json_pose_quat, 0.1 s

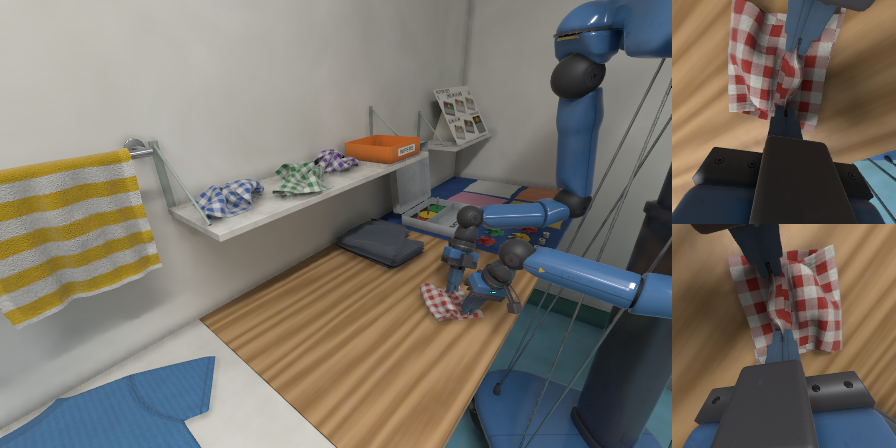R 378 -116 805, 26 33 -91, 94 12 31, 3. L 366 -18 806, 33 -25 -91, -94 -12 -31, 3. Base. Camera 676 706 1408, 5 -91 -41, -100 -3 -6
{"right": {"position": [0.378, -0.116, 0.805], "rotation": [0.008, -0.628, -0.748, -0.213], "gripper": 0.003}, "left": {"position": [0.366, -0.018, 0.806], "rotation": [0.019, -0.718, 0.663, -0.211], "gripper": 0.003}, "base": [0.000, 0.000, 0.000]}

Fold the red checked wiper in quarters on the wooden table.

{"right": {"position": [0.377, -0.116, 0.803], "rotation": [0.008, -0.629, -0.748, -0.212], "gripper": 0.005}, "left": {"position": [0.365, -0.018, 0.803], "rotation": [0.019, -0.718, 0.663, -0.210], "gripper": 0.000}}
